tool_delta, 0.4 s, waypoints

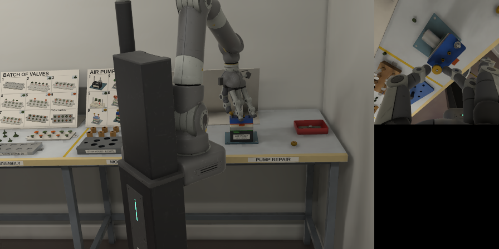R 162 579 1783, 0 100 0, 52 0 -86, 27, tips 0 -26 175, 30 108 171, 0 24 178, -30 99 175. Base. Camera 1521, -2 33 94, 100 5 0

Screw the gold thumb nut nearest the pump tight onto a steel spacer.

R500500500500500408509t500496500i500510492m500504500r500524483 B500500500
